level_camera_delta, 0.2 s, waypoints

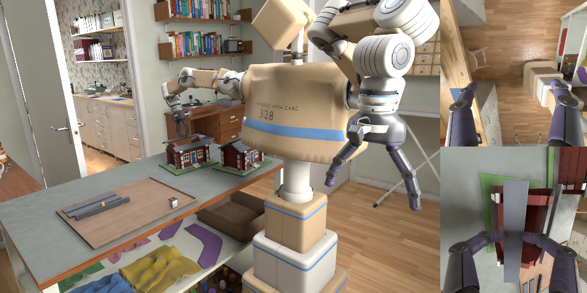R -215 437 1590, 22 93 -30, 55 -37 -74, 27, tips 0 -22 130, 0 22 131. L 258 256 507, 0 100 0, -71 0 71, 126, tips 0 75 146, 0 -74 147. Base. Camera 575, -2 30 95, 100 5 0

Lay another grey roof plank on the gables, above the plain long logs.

R500508503501500501486t500509495i500486493 L500500500500500500500 B499500500
